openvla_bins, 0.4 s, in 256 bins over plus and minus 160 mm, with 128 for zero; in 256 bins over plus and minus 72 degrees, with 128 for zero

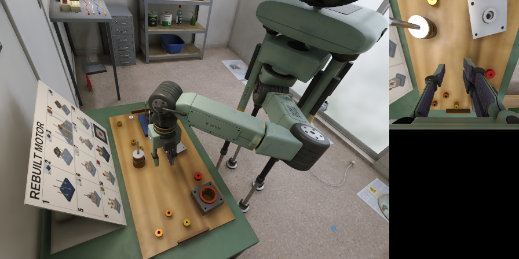R -103 98 663, -13 71 69, 90 -21 39, 36. Base. Camera 646, 14 -71 -69

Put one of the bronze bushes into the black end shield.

142 190 94 128 128 128 77 128 128 128
